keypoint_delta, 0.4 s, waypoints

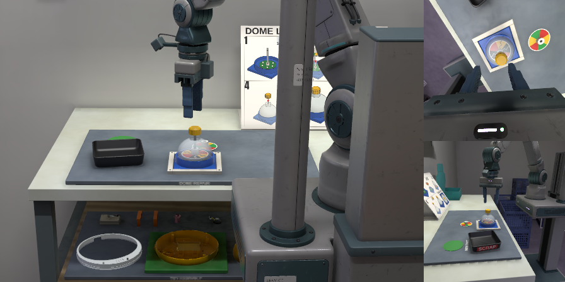R -39 472 1549, 0 100 -1, 32 1 95, 51. Base. Camera 627, 0 33 94, 100 -1 0

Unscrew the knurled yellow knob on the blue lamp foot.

R504514509496501513501499491 B500500500
